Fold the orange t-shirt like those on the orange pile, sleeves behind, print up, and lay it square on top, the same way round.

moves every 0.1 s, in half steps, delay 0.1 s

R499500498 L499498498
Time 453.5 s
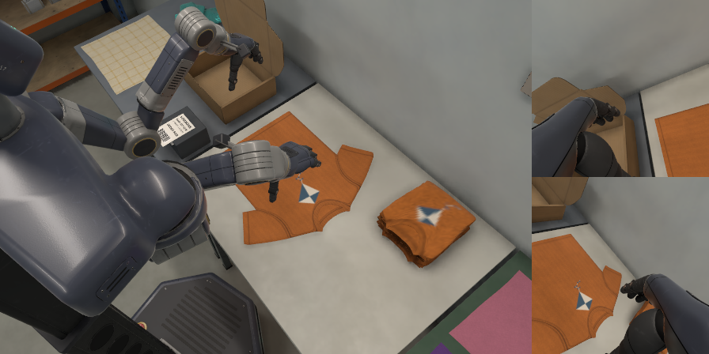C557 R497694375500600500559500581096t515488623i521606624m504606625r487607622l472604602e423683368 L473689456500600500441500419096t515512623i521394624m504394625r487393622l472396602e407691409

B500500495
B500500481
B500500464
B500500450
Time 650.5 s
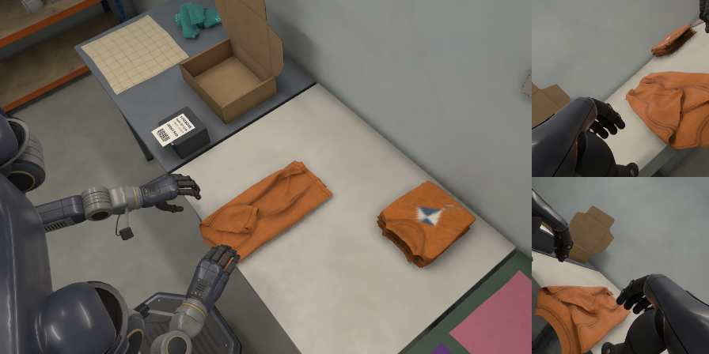C557 R453738344526576559531435570056t515511625i521582625m504583625r487583621l473585609e397699229 L427744391548586520419551471050t515486624i521421625m504421625r487420622l473419610e306706354

L498486467503520485500
L497488469502520487500
L495490471500518488500
L495492475500516493500
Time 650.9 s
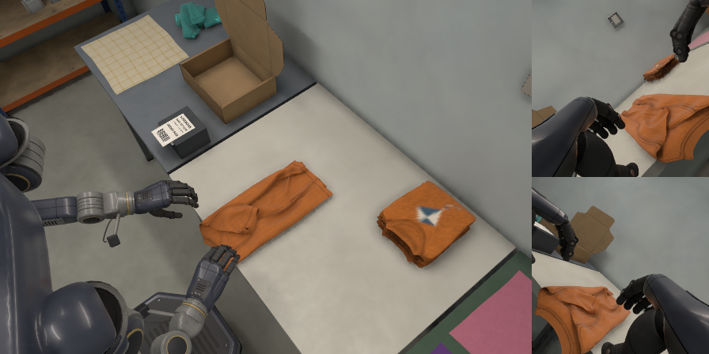C557 R453738344526576559531435570056t515511625i521582625m504583625r487583621l473585609e397699229 L427741384560579512422561485050t515486624i521421625m504421625r487420622l473419610e301701363

L496492481501514496500
L497494486501510496500e493490514
L498498492e497494501
L499500494498502499500e499498502
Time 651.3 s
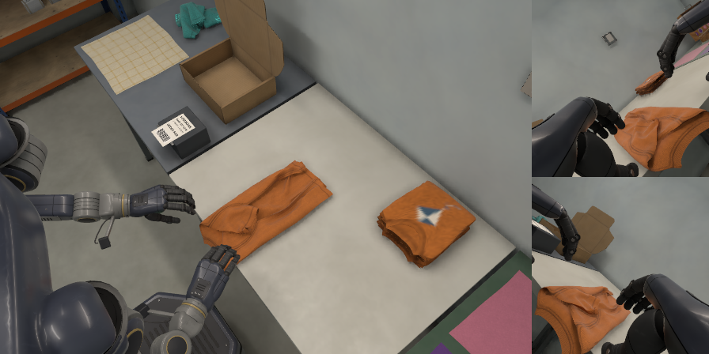C557 R453738344526576559531435570056t515511625i521582625m504583625r487583621l473585609e397699229 L426739380563577507424564492050t515486624i521421625m504421625r487420622l473419610e299699367

hold
hold
hold
hold
hold
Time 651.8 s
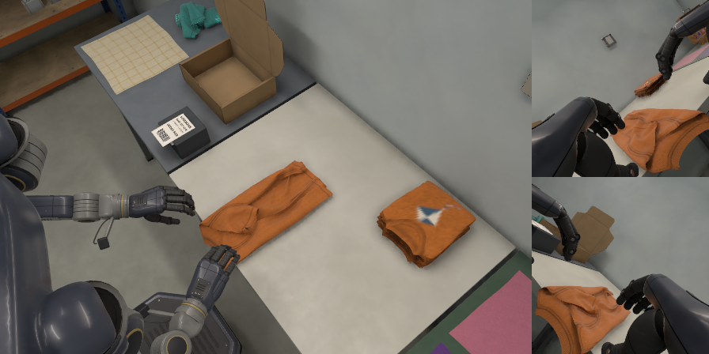C557 R453738344526576559531435570056t515511625i521582625m504583625r487583621l473585609e397699229 L426739379564577506424564492050t515486624i521421625m504421625r487420622l473419610e299699367

hold
L501500503
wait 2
R497504501t500501500i500498500m500498500r500498500l500498500 L499504497501500498500
R494508501503500499500t500504500m500499500r500497500l500497500 L501508496
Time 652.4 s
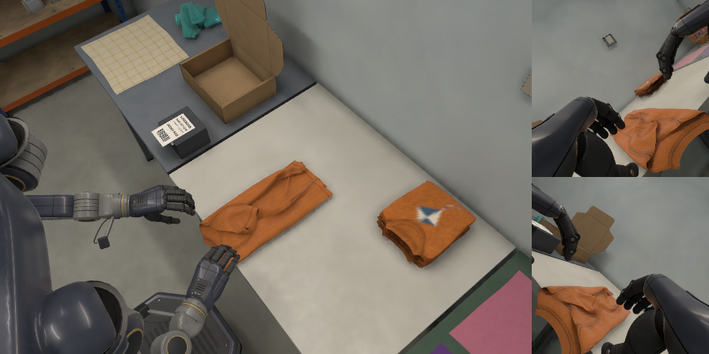C557 R452738344526576559531435570056t515511625i521582625m504582625r487583621l473584609e397699229 L426740379564576507424565492050t515486624i521421625m504421625r487420622l473419610e299699367

R493512500t501514498i500493499m500496499 L501510496499500497500
R494514498503500499500t500504500i500498500m500499500 L501512496501500496500
R493514500504500498500t501511498i500493499m500495499 L502512497501500496500
R493516500504500498500t500494501i500502501m500500501 L503512495501500496500
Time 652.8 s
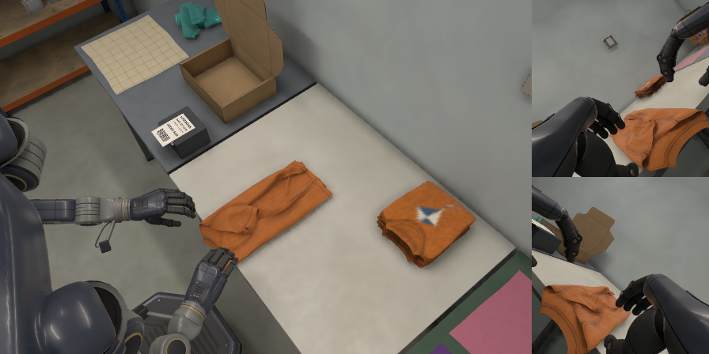C557 R451741344527574561530433568043t515520624i521577625m504579625r487580621l473582609e389700233 L426742379566575507426567492050t515486624i521421625m504421625r487420622l473419610e300700365

R494518501504500498500 L501514496501500496500
R493518503506500499500 L501516496501500496500
R493520503 L502518494501500496500
R493520503504500498500 L502518494501500496500
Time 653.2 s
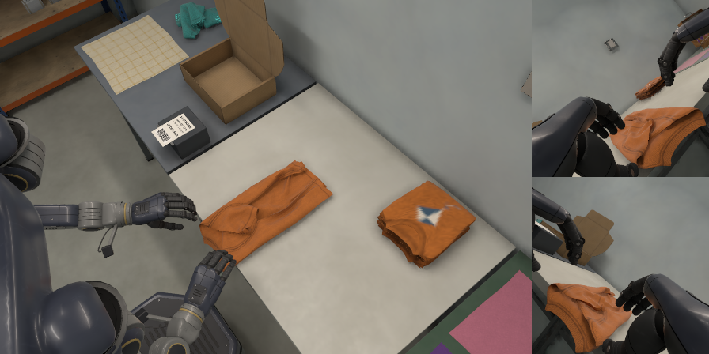C557 R450745344528572563529431566049t515515625i521579626m504580626r487580621l473582609e384701238 L427746377569572507428569492050t515486624i521421625m504421625r487420622l473419610e301702361

R494520501506498499500 L502518497502500494500
R496522502506498499500 L502518497502500494500
R496524502506500499500 L503520495499500494500
R496524502506502499500 L503522495499500494500
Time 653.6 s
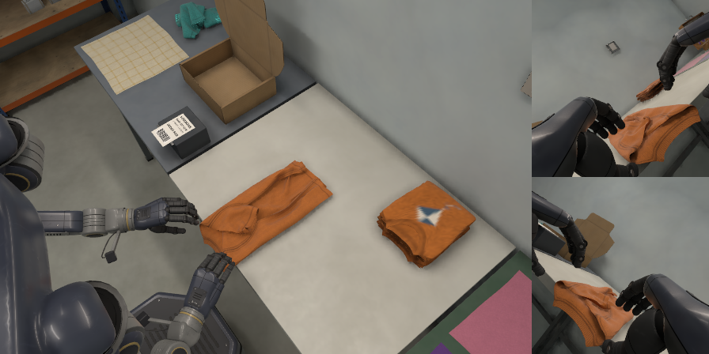C557 R448750345529569566528428563050t515515625i521579626m504580626r487580621l473582609e381703243 L427750376572569508432572493050t515486624i521421625m504421625r487420622l473419610e303704359

R497524505504500498500 L502522497501502496500
R497526505504500498500 L504522498501500496500
R499530504504500498500 L506522499501500496500
R502530504 L507524500
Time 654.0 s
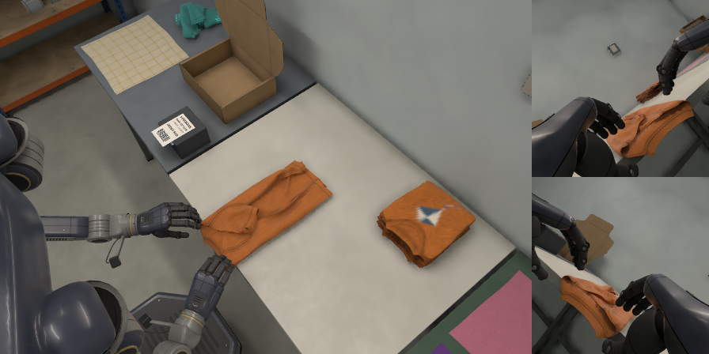C557 R448756346531566568527425560050t515515625i521579626m504580626r487580621l473582609e380706248 L428755376575566508434575493050t515486624i521421625m504421625r487420622l473419610e306707358

R503528507503500499500 L509524501499500497500
R504524508503500499500 L512520503501500496500
R505514511 L512514503
R507506512 L512506503
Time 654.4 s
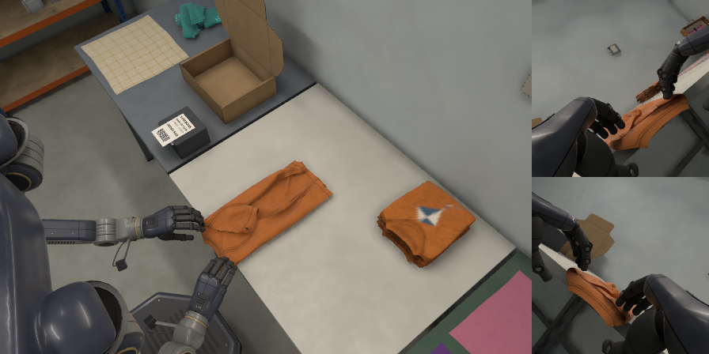C557 R449761348531565570526424559050t515515625i521579626m504580626r487580621l473582609e381709251 L431759376576564508436577493050t515486624i521421625m504421625r487420622l473419610e309710358

R510502514e507514512 L516502505
R515500517 L517502507
R517498518 L517500507
R513498516 L517500507
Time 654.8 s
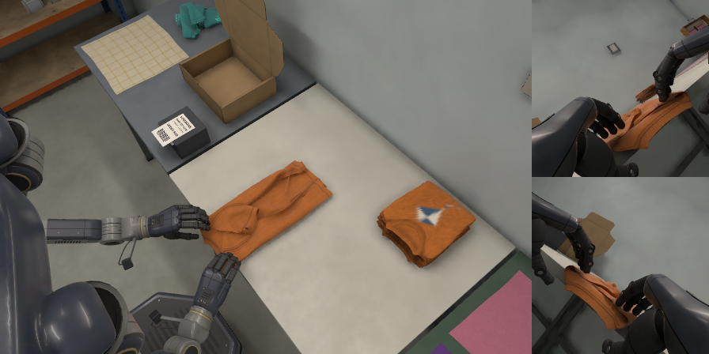C557 R452761352531565569527424559050t515515625i521579626m504580626r487580621l473582609e383713253 L434759378576564508436576493050t515486624i521421625m504421625r487420622l473419610e312713359

R510498514 L517498507
R508496513 L514498504
R509492511501500498500 L512496503
R508490510 L511494502
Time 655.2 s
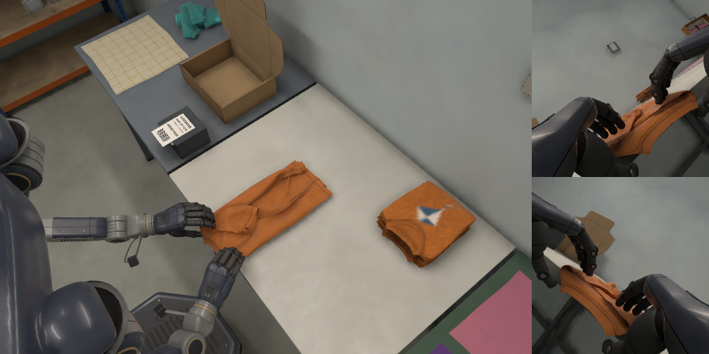C557 R454760355531565570526424559050t515515625i521579626m504580626r487580621l473582609e386715253 L438759379576565508436576493050t515486624i521421625m504421625r487420622l473419610e314715361

R506490509 L511494502
R507492507 L508494503
L506496502
hold
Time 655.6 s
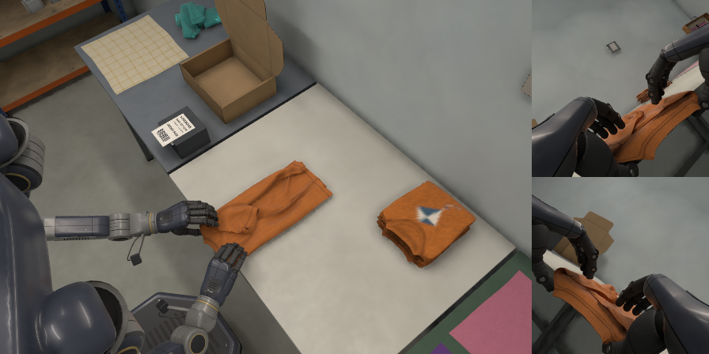C557 R455759356531565570526424559050t515515625i521579626m504580626r487580621l473582609e387716253 L440758379576565508436576493050t515486624i521421625m504421625r487420622l473419610e315716361

hold
L498500499
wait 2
Rt500504499i500497499m500498499r500493500l500493500 L498502499t500496500i500501500m500501500r500502500l500502500
R498500499t500509499i500495499m500497499 Lt500491499i500504500m500502500r500504500l500503500
R498502499t500504500i500497500m500498500r500494500l500494500 L496502499t500496500i500501500m500501500
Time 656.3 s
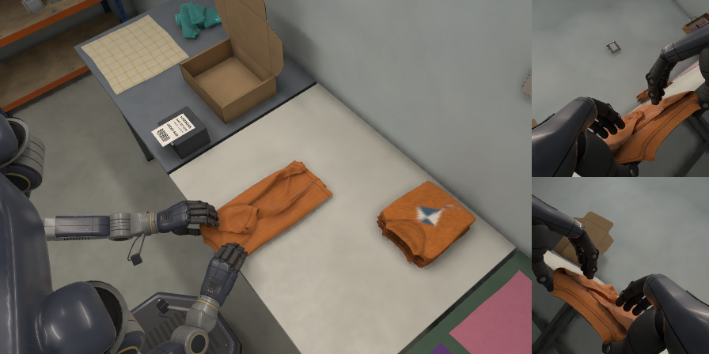C557 R455759356531565570526424559046t515517624i521577625m504579625r487577622l472578609e387715253 L439758379576565508436576493047t515484624i521421625m504421625r487421622l473420610e315716361

R499502497t500512498i500494499m500496499r500497500l500497500 L496504499t501488498i500507499m500504499r500504500l500504500
R499502497t500499500i501500500m499500500l500499500 Lt500500501i500503500m500503500r500503500l500501500
R499502497t500509498i500495499m500497499r500497500l500498500 L498502499t500494499i500504500r500505500l500505500
R499502497t500497501i500499501m500498501r500499500l500499500 L497502501t501484496i499509499m500506499r500505500l500505500
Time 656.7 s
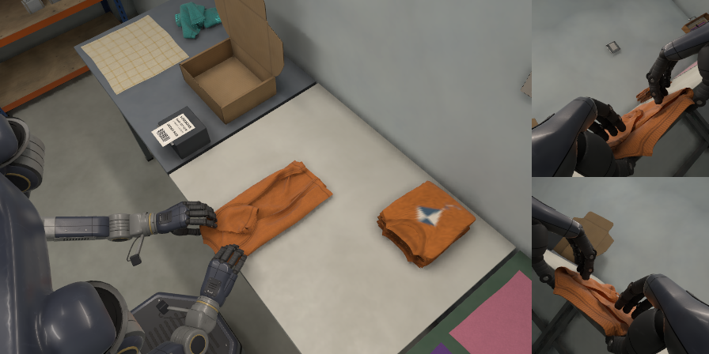C557 R455759356531565570526424559035t515524623i521573625m504576625r487572622l472574609e387715253 L439759379576564508436576493035t516476624i521427625m504425625r487426622l473423610e314716361

R499502497t500500501i500497501m500496501r500498500l500498500 L496504499t499499500i500504500m500505500l500503500
R499502497m500496501 Lm500504500l500502500
R498502496t500502501i500496500m500495500r500497500l500497500 L498502499t500499500i500502500m500501500r500504500l500505500
Rt500505499i500496499m500498499r500495500l500495500 L497502501t502483495i500508498m500503499
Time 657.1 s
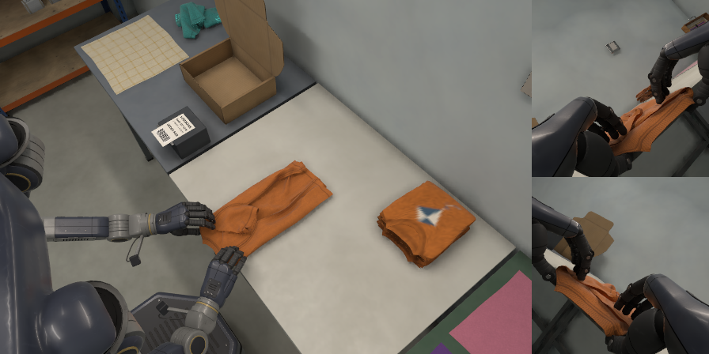C557 R455760355531565570526424559032t515524624i521570626m504571626r487570622l472572609e386715253 L438759379576565508436576493027t515473624i521431625m504430625r487430622l473428610e314716361

R498502499t501518495i499489497m500495498r500494500l500494500 L496502499t503472490i499514496m500506498r500503500
R498502499t503529489i499484495m500492497r500495500l500495500 L497504498t503471487i499516495m500509497r500503500l500502500
R499502497t504533485i499481494m500490497 L498502499t501483492i500510497m500507498r500503500l500503500
R499502497t503526486i500482493m500491497r500498500l500497500 L499502502t500491497i500509498m500504500r500504500l500504500
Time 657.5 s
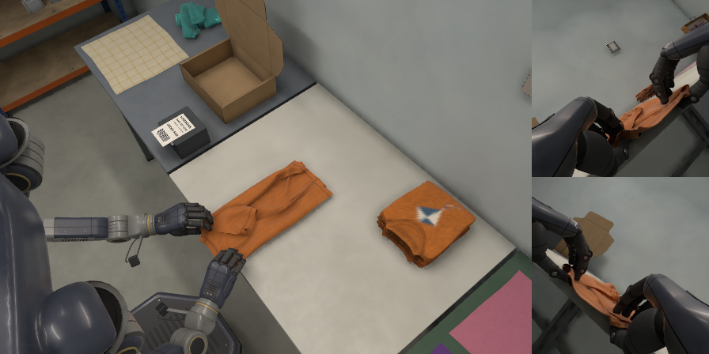C557 R455760355531564570526423559005t516543619i520562624m504564623r487564622l472566609e386715253 L437760379576564508436577493000t517453618i520439623m504436623r487435622l473433610e314715360

R501504496499500502500t503524487i500480493m501492498r500497500 L499500502t500497500i500507499m500502501
R501504496t503522488m501492498r500497500l500497500 L499498502t499501501i500505499r500503500l500503500
R498504496t503522488i498479493m501491498r500497500l500497500 L497498501t499505503i500504500r500504500l500503500
R498504496m500490497r500497500l500497500 L497498501t498508503i500502500m500500501l500503500
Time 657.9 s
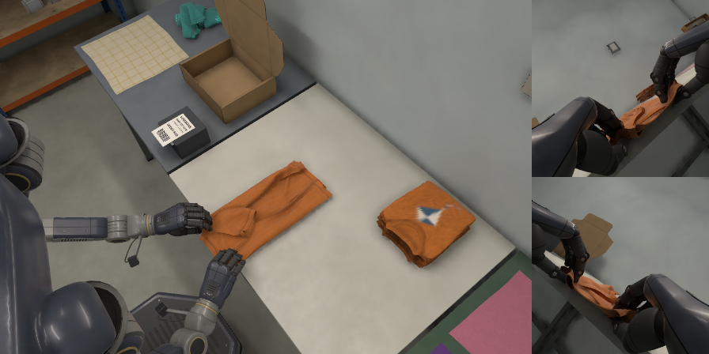C557 R455759355531564571526423558002t517546619i522562624m505563624r488560622l472562609e386715253 L437759379576564508436576493000t517453619i521439624m504437624r487438622l472437610e313715361

R498502496t503523487i498478492m500490497r500497500l501497500 L498496499t499505503
Rm500490497r500497500l501497500 L498496499t499501501i500502500m500501500r500502500l500502500
R499504494t504526484i500476490m500489496 L498496499t500497499i500503499m500502499
R499502494t504528484i500475490m500489496r500498500l500498500 L498496499t500495498i500504499m500503499r500502500
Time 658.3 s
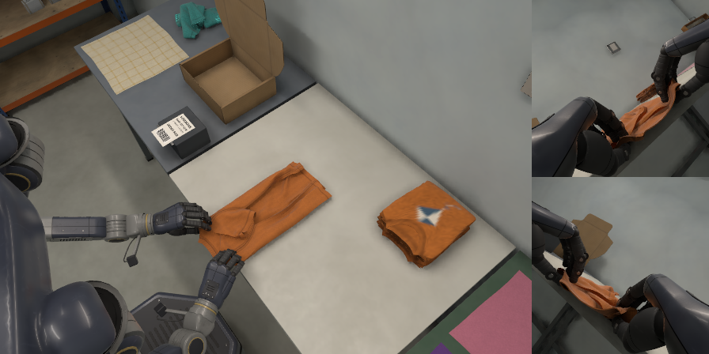C557 R454758354531564571526423558000t516546620i520561625m504561624r487557622l473559609e386714253 L436759379576565508436576493005t516459622i521441625m504437625r487441622l472440610e313714360

Rt505529483m501489496 L498496499t500495498i500504499l500501500
R499500497t506530482i504474489m501489496r500498500l500499500 L498496499t500495498m500502499
R499500497t506531480i504473488m501488495r500498500l500498500 L498494499t501494498i500504499
R499500497t506531480i503472488m500487495r500498500 Lt501492497i500505498m500502499
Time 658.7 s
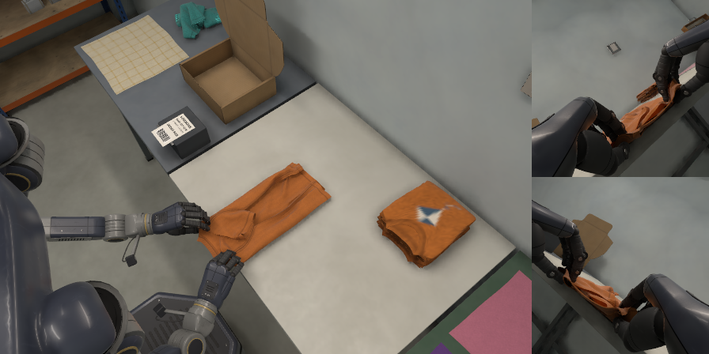C557 R454758354531564570526423558000t515546620i517561625m504560624r487555622l473557609e385714252 L436758379576565508436576493001t516457621i521442624m504439624r487443622l472441610e312714360

Lm500502500
Rr500499500l500499500 Lt501491497i499506498m500503500
Rt504532479i499472487m502487494r500499500l500499500 Lt501490496i499507498
Lt501488496i499508498m500503499r500501500l500501500
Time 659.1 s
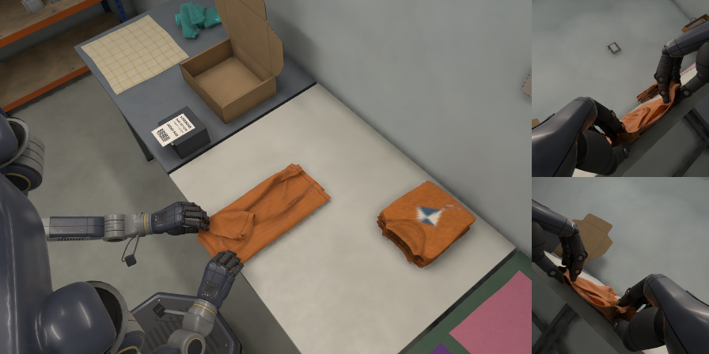C557 R454757354531564570526423559000t517546621i521560626m503558625r487553622l472555609e385713252 L436758379576565508436576493000t516456622i521442624m504440624r487443622l472441610e312714360

Rr500499500l500499500 Lt501487495i500509497m500504499
Rt504532479i499471487 Li500510496r500502500l500502500
Lt502486494m500504498
Li499511496r500502500
Rt504533479r500499500 Lt501486494
hold
Ll500501500
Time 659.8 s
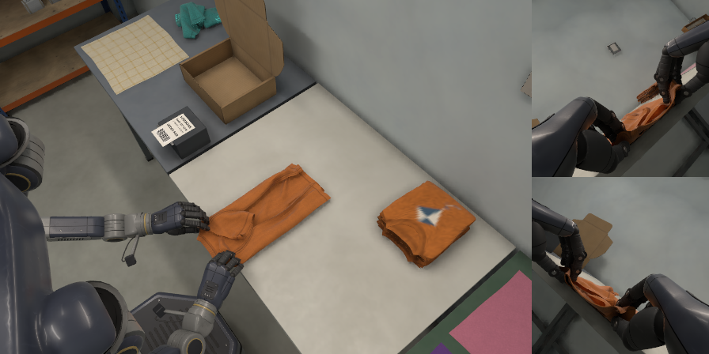C557 R454757353531564570526423559000t518546621i521560626m505559625r487552622l472554609e385713252 L436758379576564508436576493000t516456622i521442625m504442624r487446622l472443610e312714360

Ri499470486m500487494l500499500 Le495498518
Lm501504499e494498534
R500502500 Le493498536
Rt504533478i499470486r500499500 Le494498534
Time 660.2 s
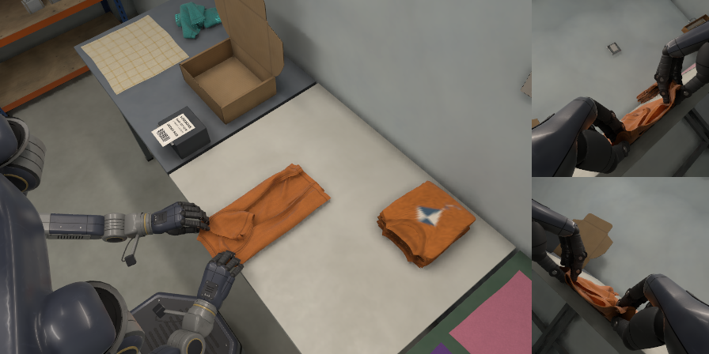C557 R454757353531564570526423559000t517546621i520561626m505559625r487552622l472553609e385713252 L436758379576564508436576493000t516456622i521442625m504442624r487446622l472444610e311713366

Le495498533
Re515500484
Re533502469
Re540502464 L500500500
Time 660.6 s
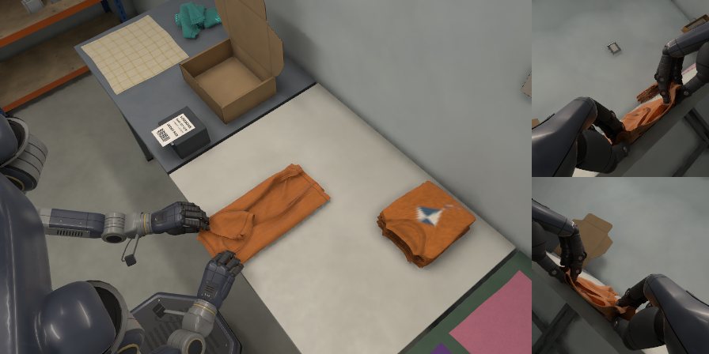C557 R454757353531564570526423559000t518546621i521560626m505559625r487551622l472553609e389713248 L436758379576564508436576493000t516456622i521442625m505442624r487446622l472444610e311713370

Re541500467
Re541500470
Re539500473
Re540500476
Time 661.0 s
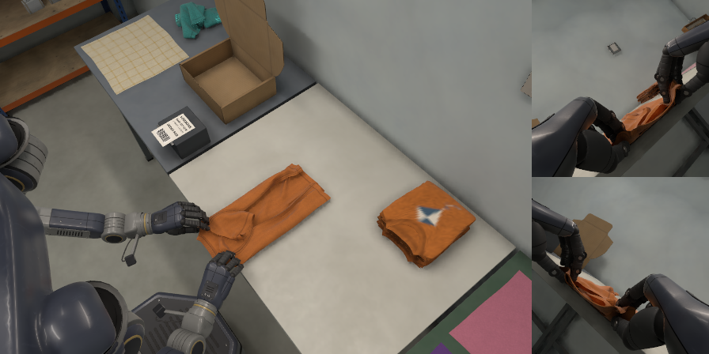C557 R454757353531564570526423559000t518546621i521560626m505559625r487551622l472553609e397713242 L436758379576564508436576493000t516456622i521442625m505442624r487446622l472444610e311713370

Re540498479
Re539498480
Re541498481
R501496498 L500494500
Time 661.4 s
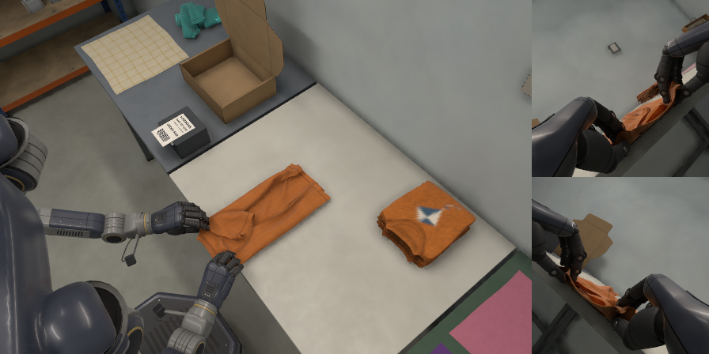C557 R454757353531564570526423559000t518546621i521560626m505559625r487551622l472553609e406713237 L436758379576565508436576493000t516456622i521442625m505442624r487446622l472444610e311713370

R501486498496500502500 L498484499499500502500
R498480499497500505500 L498478499497500505500
R497476501497500505500m500487494 L498474499495500504500
R498474499497500505500 L498474499496500502500
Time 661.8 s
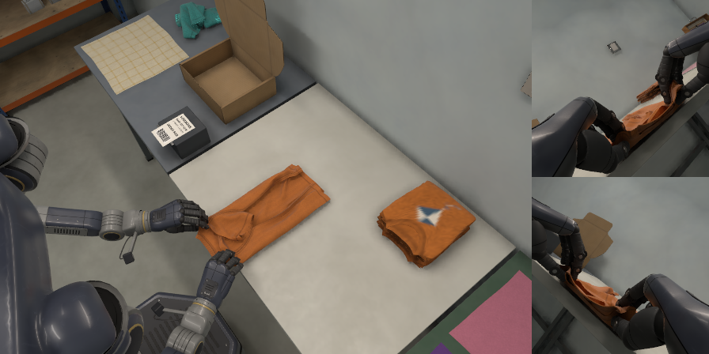C557 R454754353529567569528426560000t518546621i521560626m505558625r487551622l472553609e407711235 L436753379574566506434575492000t516456622i521442625m505442624r487446622l472444610e309711370

R498472499497500505500 L498474499497500505500
R500472500498500503500 L500474500497500505500
R500472500498500503500i498470486 L500472500497500505500
R500472500497500505500 L500472500497500505500
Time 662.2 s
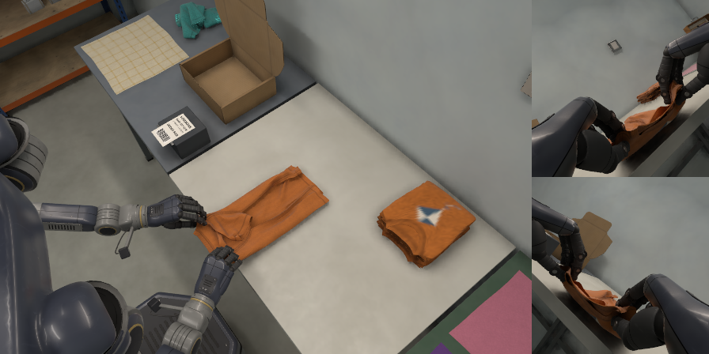C557 R453748353527569567531428562000t518546621i521560626m504556624r487551622l472553609e407709233 L435748378572569505431572490000t516456622i521442625m505442624r487446622l472444610e307710371

R500470500494500506500 L500470500497500505500
R500468500494500506500t504534478 L500468500496500507500
R502468501496500507500m501489495l500499500 L501468503494500508500
R502468501494500508500 L501468503494500508500
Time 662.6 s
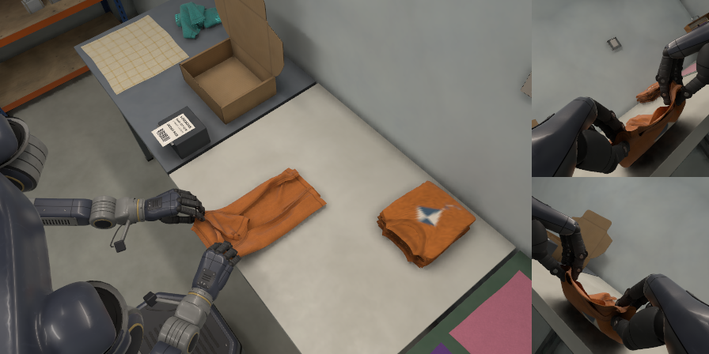C557 R454741353523573564534432565000t518547621i522560627m504556624r487551622l472553609e407708232 L435741379568573502428568488000t516456622i521442625m505442624r487446622l472444610e306708371

R503466502493500510500i497469486r500499500 L502466501494500508500
R505466503493500510500m500488494 L505466503492500509500
R507466504493502510500 L507466504492500509500
R510468507492502509500t503535477i497469485 L510466507493500510500
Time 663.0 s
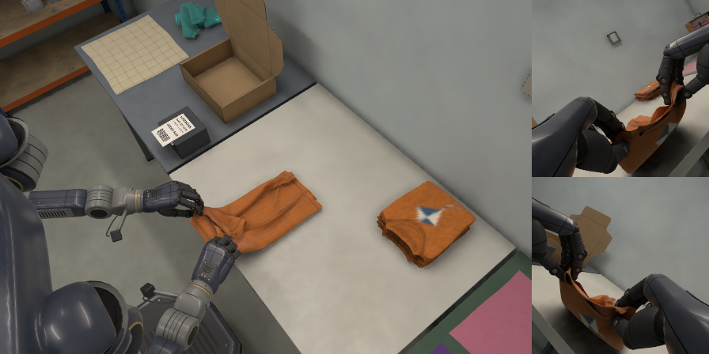C557 R454734354517578560539438568000t518546621i522560627m504555625r487550622l472552609e409709232 L436734379563578498423562484000t516456622i521442625m505443624r487446622l472444610e307709374

R512468508492500509500r500499500l500499500e515522517 L512468508493498510500
R515470510493500510500 L514470512493498510500
R517470514492500512500 L517470514492500512500
R521472516491500511500 L522472514492500512500
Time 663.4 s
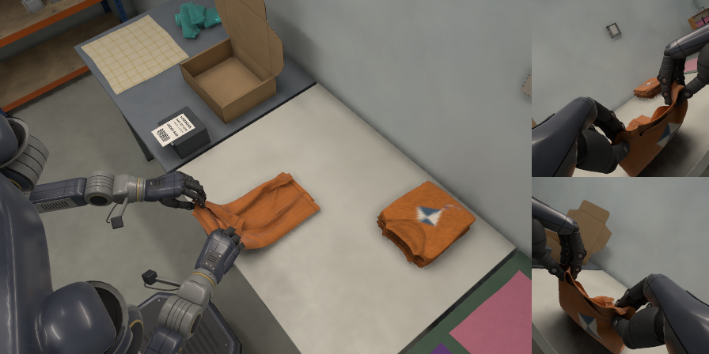C557 R457728356511582556544446572000t518546621i522560627m504555625r487549622l472551609e413715237 L439727381556582494418554480000t516456622i521442625m505443624r487446622l472444610e313715377

R522474517491500511500 L522474517492500512500
R525478517490500512500 L524476518491500513500
R525480517490500512500 L524480518491500513500
R526482519491500513500 L526482519491500513500
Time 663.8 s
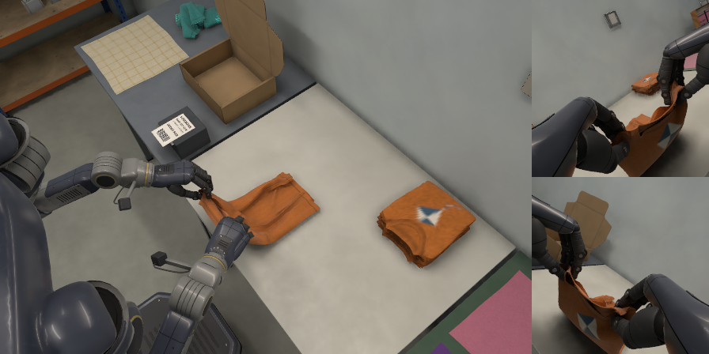C557 R463723360503587549548456575000t518546621i522560627m504555625r487549622l472551609e419726252 L444722385548587488413545477000t516456622i521442625m505443624r487446622l472444610e329726377

R526484519491500513500 L526484519491500513500
R526486519488500514500 L526486519488500514500
R527490518488500514500 L526490519490500515500
R528492519488500514500 L526492519490500515500
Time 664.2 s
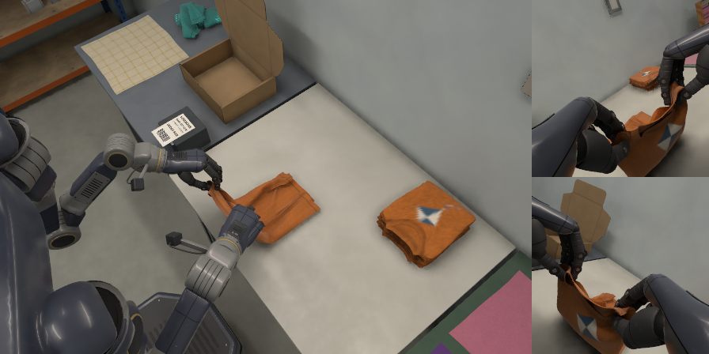C557 R468720364493590543553467578000t518546621i522560627m504555625r487549622l472551609e420733278 L450720389539590481409533474000t516456622i521442625m505443624r487446622l472444610e354733370

R528494519488500514500 L527494520490500515500
R519496515491500511500 L519494515492500512500
L507496504
R498498499 L498498499
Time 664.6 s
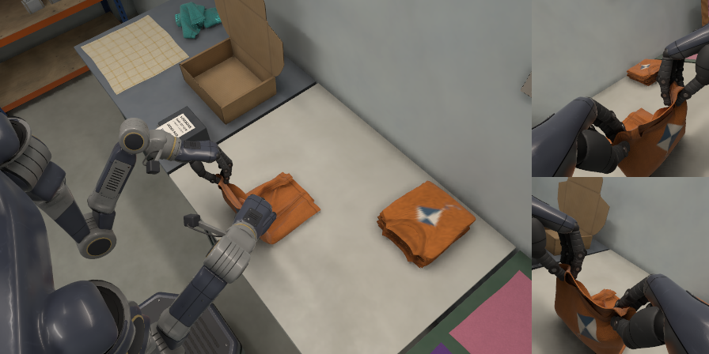C557 R473720367486592537555476580000t518547621i522560627m504555624r487549622l472551609e421733296 L455719392531592475407524472000t516456622i521442625m505443624r487446622l472444610e372733365

hold
hold
hold
hold
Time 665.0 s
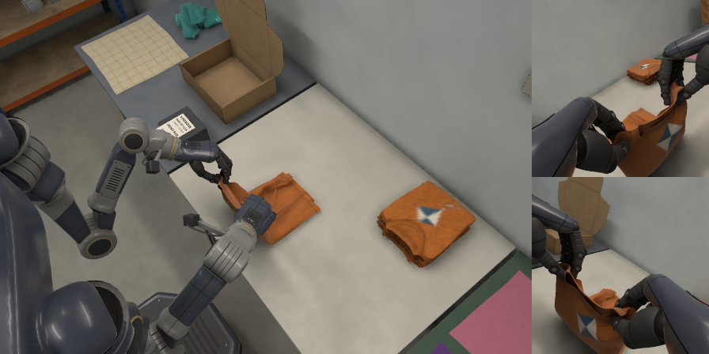C557 R472719367486592537555476580000t518547621i522560627m504555624r487549622l472551609e421733296 L454719392531592475407524472000t516456622i521442625m505443624r487446622l472444610e372733365

R499498502
hold
R498500499
hold
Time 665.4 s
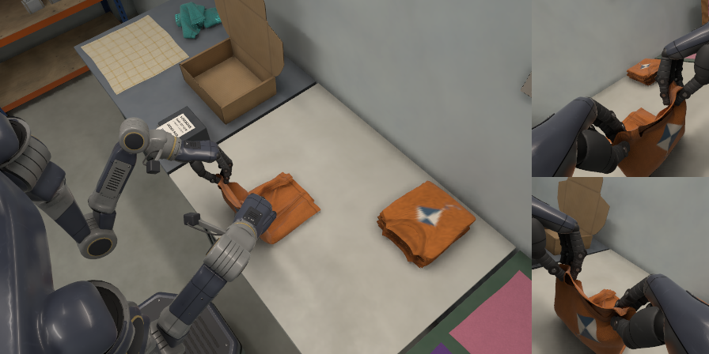C557 R473719367486592537555476580000t518546621i522560627m504555624r487549622l472551609e421733296 L454719392531592476407524472000t516456622i521442625m505443624r487446622l472444610e372733365

hold
hold
hold
hold
hold
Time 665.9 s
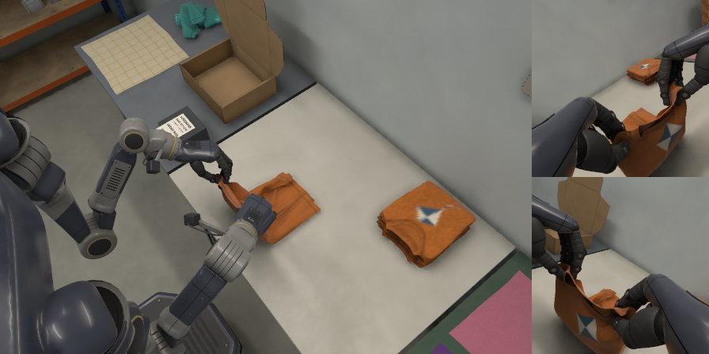C557 R473719367486592537555476580000t518546621i522560627m504555624r487549622l472551609e421733296 L454719392531592476407524472000t516456622i521442625m505443624r487446622l472444610e372733365

hold
hold
R508500506497500505500 L510500507497500505500
R520500513493500510500 L522500514493500510500
R528502519492500512500 L528502519492500512500
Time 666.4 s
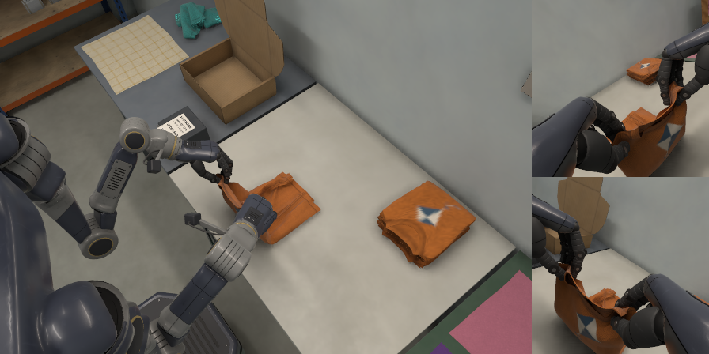C557 R474719368484592536556479580000t518547621i522560627m504555624r487549622l472551609e423732302 L456719393529592474406522472000t516456622i521442625m505443624r487446622l472444610e379731364

R528502519491500511500 L528502519492500512500
R528500519491500511500 L527500518491500511500
R528500519491500511500 L527500518491500511500
R528504519491500513500 L530504520492500512500
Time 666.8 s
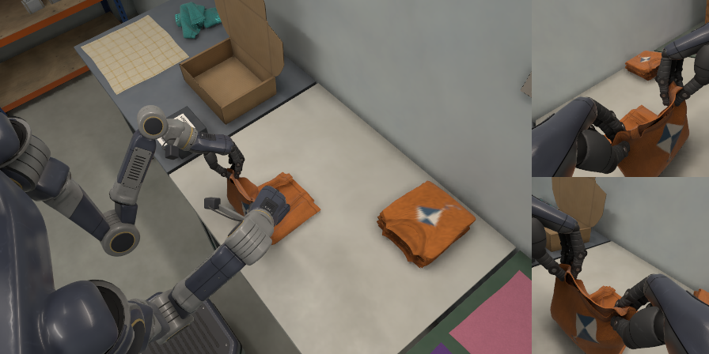C557 R480720372475592530557489582000t518547621i522560627m504555624r487549622l472551609e428727316 L462720397521592467405511471000t516456622i521442625m505443624r487446622l472444610e393727365

R530506520491500513500e526472551 L530504520491500513500
R532506521490500512500 L530506520491500513500
R530508520488500514500 L529510521490498515500
R528512519488502514500 L530512520490498515500
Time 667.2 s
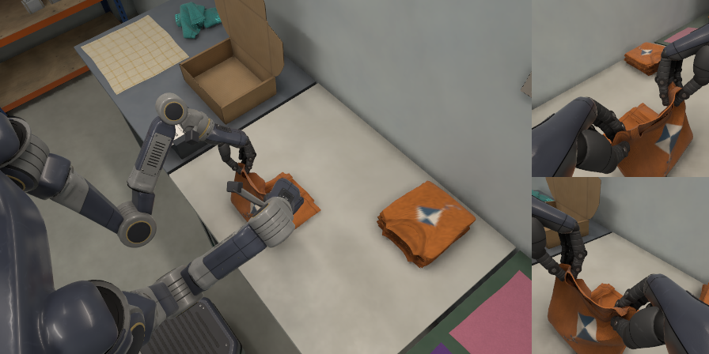C557 R487722377465591522557502582000t518547621i522560627m504555624r487549622l472551609e435721326 L469721402511591461404499471000t516456622i521442625m505443624r487446622l472444610e404721368

R528516519488502514500 L530514520490500515500
R530518520488500514500 L528518519490500515500
R530520520490500515500 L528520519490500515500e536470519
R528522519490500515500 L528522519488500514500t502483492i499512495m500504498
